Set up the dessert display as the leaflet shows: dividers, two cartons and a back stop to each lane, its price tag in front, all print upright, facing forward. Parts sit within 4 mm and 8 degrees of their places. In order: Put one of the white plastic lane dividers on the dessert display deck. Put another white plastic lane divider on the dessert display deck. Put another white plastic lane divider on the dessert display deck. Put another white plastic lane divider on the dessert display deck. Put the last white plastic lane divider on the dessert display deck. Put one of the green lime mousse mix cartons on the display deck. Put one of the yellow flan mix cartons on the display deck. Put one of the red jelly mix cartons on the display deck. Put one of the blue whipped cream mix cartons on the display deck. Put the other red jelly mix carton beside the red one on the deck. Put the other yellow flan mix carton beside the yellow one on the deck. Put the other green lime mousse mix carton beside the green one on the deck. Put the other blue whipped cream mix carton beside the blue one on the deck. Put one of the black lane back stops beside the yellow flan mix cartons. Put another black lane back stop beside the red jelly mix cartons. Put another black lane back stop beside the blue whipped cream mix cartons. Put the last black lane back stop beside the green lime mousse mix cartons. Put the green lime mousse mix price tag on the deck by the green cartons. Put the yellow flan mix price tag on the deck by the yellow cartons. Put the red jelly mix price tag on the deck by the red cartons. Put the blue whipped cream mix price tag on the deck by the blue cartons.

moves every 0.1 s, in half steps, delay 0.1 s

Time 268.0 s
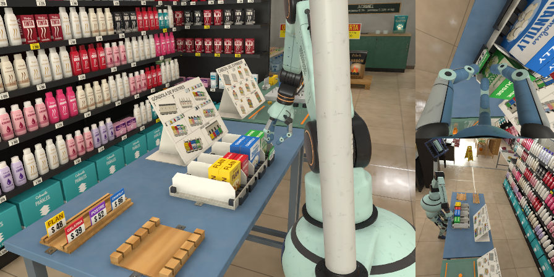C521 R558616553477597509413476543025t500479647i517510646m483510647e562500484

R438430461497500497500
R407464442
R393486434496500499500
R391498432494500500500
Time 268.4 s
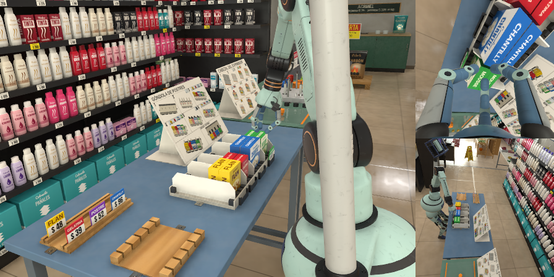C521 R540603542479598508412478543025t500479647i518510646m482511647e555491468

R391504432494498500500
R391508432496498500500
R390508429496500500500
R390508429494500498500
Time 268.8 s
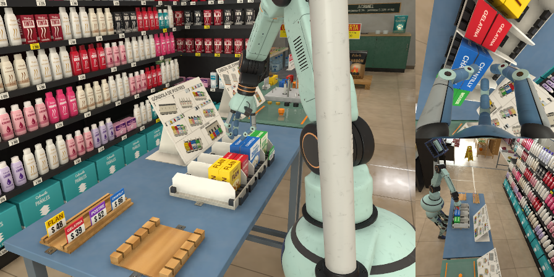C521 R516605527481598504412481544025t500479647i518510646m482511647e549489460

R391506432
R390506431496498500500
R390506431494498500500
R391508432494500500500
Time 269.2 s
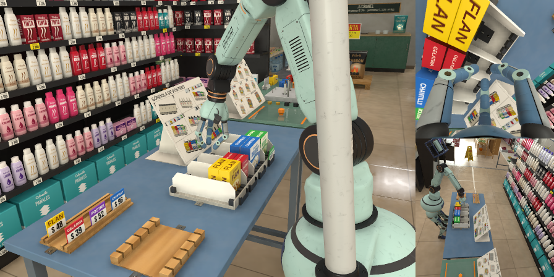C521 R496606514483598501411484543025t500479647i518510646m482511647e544489457

R390508431
R390508431496500500500
R390508431494498500500
R391508432494498500500
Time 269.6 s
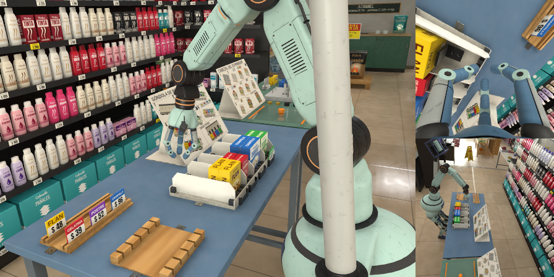C521 R469607497484599498411487544025t500479647i518510646m482511647e532493456

R391508432495500502500
R390508429496500500500
R390508429494500500500
R390510431494500500500
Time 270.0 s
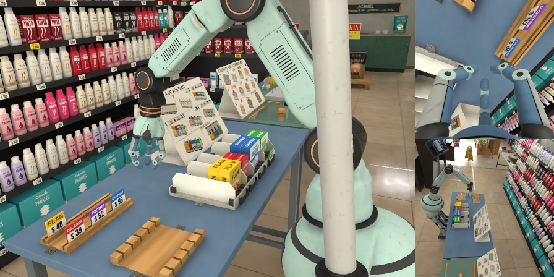C521 R446609482486599494411490544025t500479647i518510646m482511647e519499454

R390510431496500500500
R390508431496498500500
R388508430496498500500
R391510432496500500500
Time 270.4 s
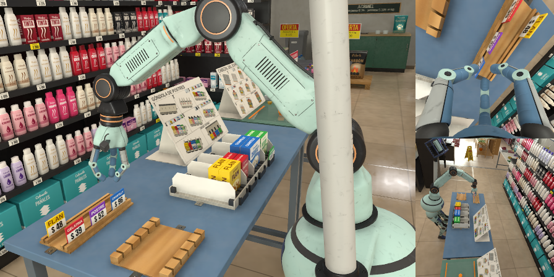C521 R422610467487599491410492544025t500479647i518510646m482511647e504510451

R390512429494500500500
R393512432
R404518439496500500500
R421524450
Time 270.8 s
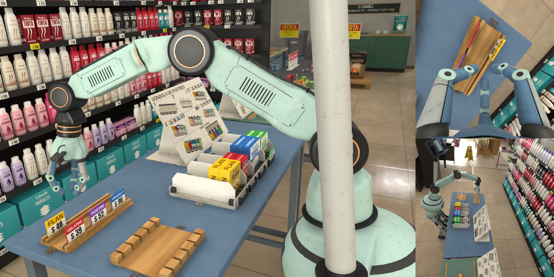C521 R399613453489599488410495544025t500479647i518510646m482511647e489529446

R452536470497500501500
R477542487
R494526498
R500508500
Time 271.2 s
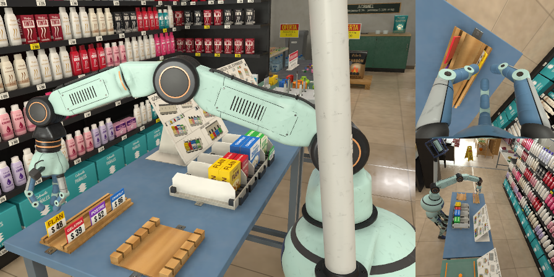C521 R392619449489599487410496544025t500479647i518510646m482511647e483539444

R500500500499500502500
hold
R500504500
R503518499
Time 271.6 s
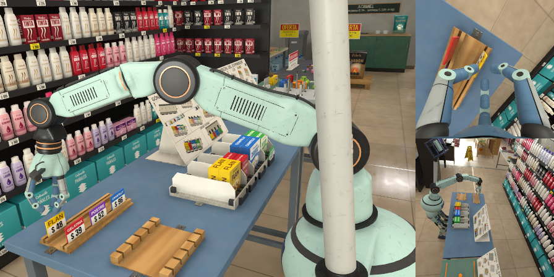C521 R392620449488598487410495544025t500479647i518510646m482511647e483539444

R505534498501498503500
R505544498
R503542499500500500500t500505500i496498500m504497500
R500526500
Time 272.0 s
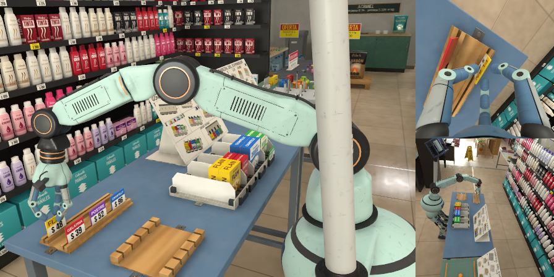C521 R393627448487598487410494543025t500479647i518510646m482511647e483539444

Rt500505500i496498500m504497500
Rt500505500i496498500m505497500
Rt500505500i496498500m505498500
R500500500t500505500i496497500m505497500
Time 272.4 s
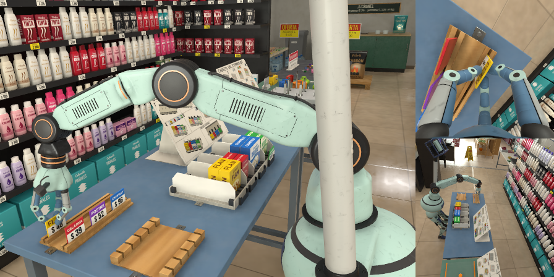C521 R393629448487598487410494544011t500487647i512507647m488507647e483541444

Rt500505500i496497500m505497500
Rt500501500i495497500m503498500
Rt500500499i495497499m500500499
Ri494496499
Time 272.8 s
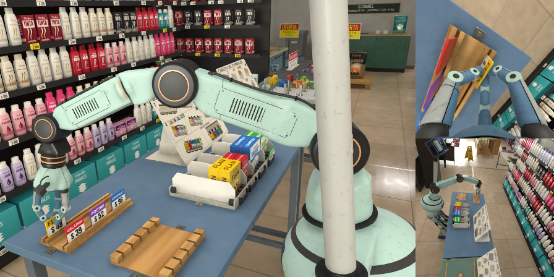C521 R393629448487598487410494544006t500488648i508506647m491506647e483541444

Rt500505498i497498498m504497498
Rt500509497i494496496m509494496
Rt500512495i491493493m512492494
Ri490492493
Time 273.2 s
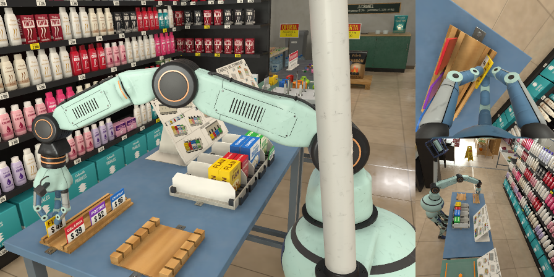C521 R393629448487598487410494544003t500489647i506505647m493505646e483541444

R500496500i490492493
R500476500
R500452500
R507422503
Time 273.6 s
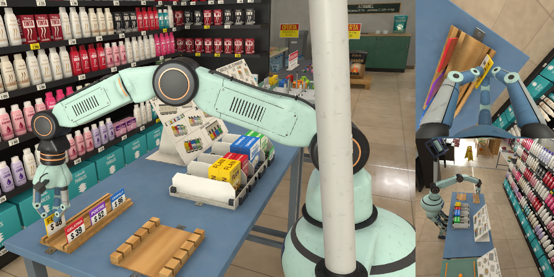C521 R393626448487598487410494544002t500490647i506505646m494505646e483540444

R523404507
R563422520503500499500
R603458534504500500500
R626486541505500498500
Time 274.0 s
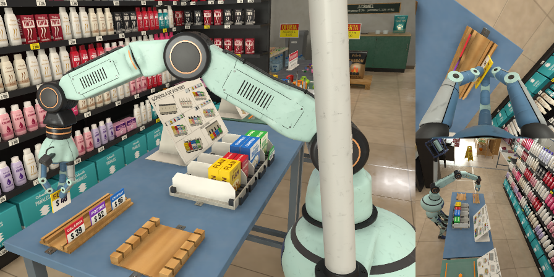C521 R406609452487598489410493544001t500490647i506505646m494505646e495519445

R628502540505500498500
R626512541505500498500
R627514539505498498500
R630516540508498497500i491492494m510493494
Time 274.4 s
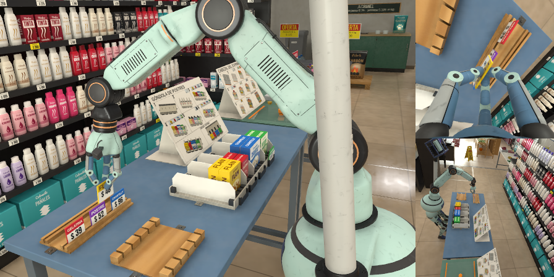C521 R434611461487599493410491543001t500490647i506505646m494505646e513502447

R628516542
R616516537505500498500
R603520534505500498500
R574528525
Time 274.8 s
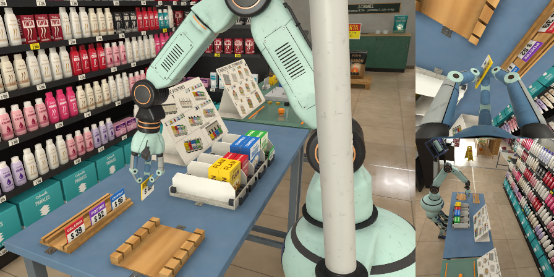C521 R459614469487599497410490543001t500489647i506505646m494505646e526493448

R542530514503500497500t501511494i492492494m509493494
R517520505
hold
R500502500
